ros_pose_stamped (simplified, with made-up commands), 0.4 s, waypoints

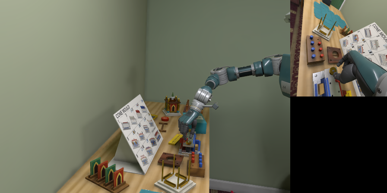R 605 48 106, -1 0 -100, 81 58 -1, 11, tips 15 29 124, 15 66 126, 6 44 73, -10 40 66, -22 40 58. Base. Camera 877 1297 617, -4 -97 -24, -100 3 3
pose: {position: {x: 0.6048, y: 0.0482, z: 0.1057}, orientation: {x: -0.459, y: -0.889, z: 0.003, w: 0.002}}
gripper: {position: 0.0114}
thumb: {thumb_x: 0.0148, thumb_y: 0.0287, thumb_z: 0.1245}
index: {index_x: 0.0149, index_y: 0.0658, index_z: 0.1259}
middle: {middle_x: 0.0062, middle_y: 0.0443, middle_z: 0.0729}
ring: {ring_x: -0.0101, ring_y: 0.0402, ring_z: 0.0659}
little: {little_x: -0.0216, little_y: 0.0404, little_z: 0.0579}
base: {forward: 0.0000, left: 0.0000, turn_left: 0.000}

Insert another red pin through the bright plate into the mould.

pose: {position: {x: 0.6059, y: 0.1963, z: 0.0849}, orientation: {x: -0.481, y: -0.877, z: 0.001, w: 0.002}}
gripper: {position: 0.0113}
thumb: {thumb_x: 0.0150, thumb_y: 0.0287, thumb_z: 0.1245}
index: {index_x: 0.0148, index_y: 0.0655, index_z: 0.1258}
middle: {middle_x: 0.0062, middle_y: 0.0433, middle_z: 0.0740}
ring: {ring_x: -0.0098, ring_y: 0.0401, ring_z: 0.0652}
little: {little_x: -0.0208, little_y: 0.0396, little_z: 0.0596}
